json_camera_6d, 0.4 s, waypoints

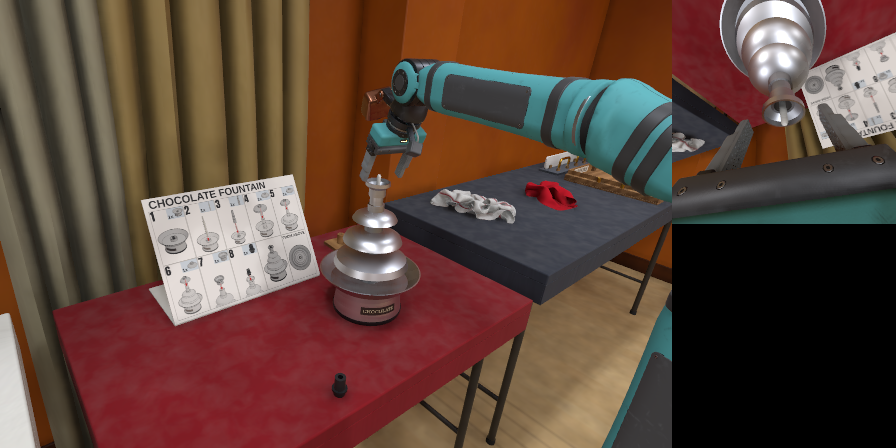R 104 -114 964, -23 67 70, -90 13 -43, 82. Camera 637, 5 -92 -40
{"arm": {"position": [0.104, -0.114, 0.964], "rotation": [0.380, 0.727, -0.572, -0.895, 0.133, -0.426], "gripper": 0.082}}

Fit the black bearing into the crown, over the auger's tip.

{"arm": {"position": [0.095, -0.081, 0.897], "rotation": [0.449, 0.712, -0.540, -0.854, 0.166, -0.493], "gripper": 0.054}}
